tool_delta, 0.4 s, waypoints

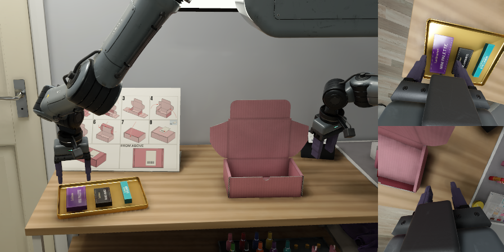R 414 519 1303, -1 95 31, 85 -16 50, 47. L -342 572 1227, -4 98 17, 97 0 24, 70. Base. Camera 655, 0 32 95, 100 0 0

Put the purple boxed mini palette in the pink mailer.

R500500500 L487501559500500499500
